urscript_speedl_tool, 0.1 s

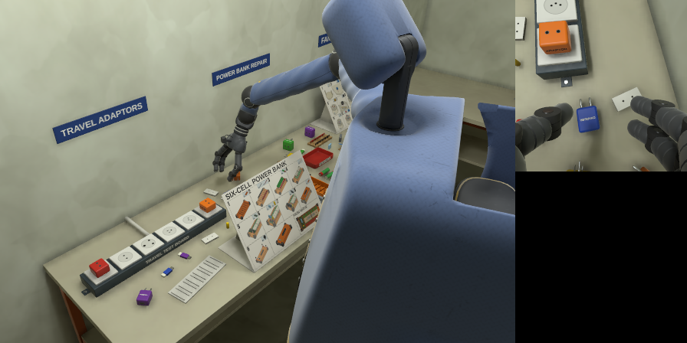R -153 1007 1585, -38 89 -25, -57 -1 82, 66, tips 0 -45 176, 15 44 178, -15 43 178. Base. Camera 1134, -1 54 84, 100 1 0

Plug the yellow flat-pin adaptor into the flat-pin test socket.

speedl(in_tool([-0.219, -0.064, -0.102, 0.04, 0.20, 0.07]), a=5)
rq_move(145)
set_thumb([0.000, 0.000, 0.000])
set_index([0.000, 0.000, 0.000])
set_middle([0.000, 0.000, 0.000])
set_base([0.000, 0.000, 0.00])
